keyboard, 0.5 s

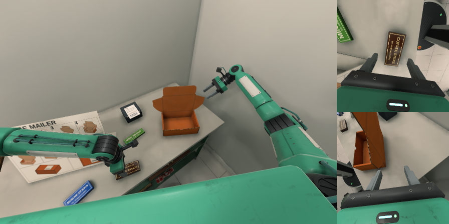R 263 498 604, -70 71 -8, -10 1 100, 62. L -222 592 168, 0 100 0, 36 0 -93, 82. Base. Head -9 49. Camera 673, 0 75 66, 100 0 0

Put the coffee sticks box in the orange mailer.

L> d4 f38 s1
